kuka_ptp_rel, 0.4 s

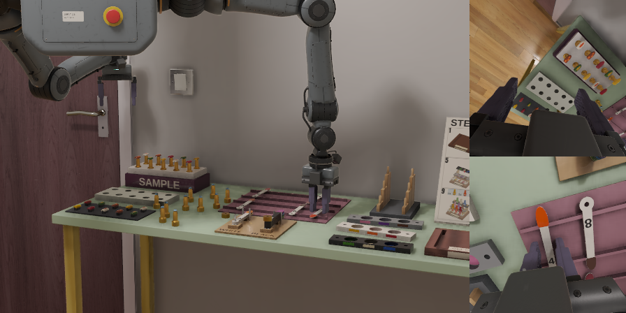R joints -32 88 -48 88 -9 1 -57, 87 -620 22, 1 1 -100, 56 83 1, 27. L joints 34 -16 -30 76 13 -114 22, 533 -44 283, 0 0 -100, 0 -100 0, 94. Torso joints 668. Base. Camera -1977 -113 582, 97 -12 -19, -13 -99 0

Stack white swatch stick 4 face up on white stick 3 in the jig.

R: PTP_REL {A1 0.10, A2 -0.39, A3 0.09, A4 -0.28, A5 -0.18, A6 -0.03, A7 -0.27}
R: GRIP(8.6)
